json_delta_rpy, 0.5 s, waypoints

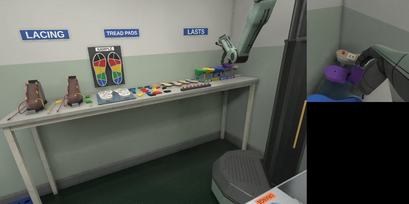R 224 -648 968, 19 -22 -96, -79 -61 -2, 70, tips 18 11 149, 31 98 150, 8 102 150, -13 51 69. Base. Camera 293 1084 1111, 38 -87 -31, -92 -38 -7

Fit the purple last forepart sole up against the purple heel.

{"arm": {"position": {"x": -1.0, "y": 0.0, "z": 9.9}, "grip": 0.68, "thumb": {"thumb_x": 1.0, "thumb_y": -3.0, "thumb_z": 0.0}, "index": {"index_x": -1.0, "index_y": 6.4, "index_z": 0.0}, "middle": {"middle_x": 0.0, "middle_y": 2.2, "middle_z": 0.0}, "ring": {"ring_x": 0.0, "ring_y": -2.3, "ring_z": 9.1}}}
